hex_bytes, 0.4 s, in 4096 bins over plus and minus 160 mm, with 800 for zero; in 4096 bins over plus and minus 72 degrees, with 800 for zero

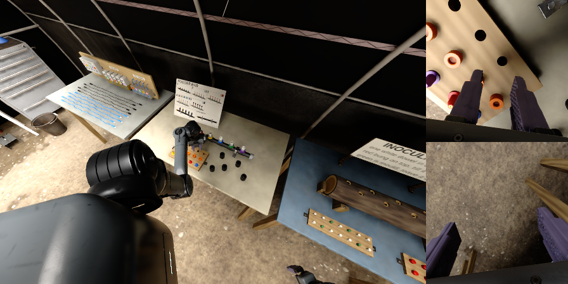R 342 794 -141, 0 100 0, -29 0 96, 94. L -110 815 521, 0 100 0, 98 0 22, 35. Base. Head 73 55. Camera 1720, 0 82 58, 100 0 0

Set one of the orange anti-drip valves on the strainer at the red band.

80080080080080080000095842A8668007FD6829F7800800800800800
